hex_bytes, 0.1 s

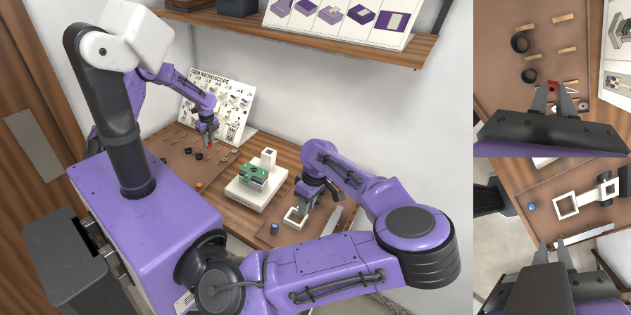R 209 640 525, 0 100 0, 72 0 70, 22. L -133 738 993, -1 100 -1, 83 1 56, 21. Base. Camera 812, 0 64 77, 100 0 0

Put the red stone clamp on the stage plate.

800800800800800800C347D77FF7C58037FE7F1FF0800800800
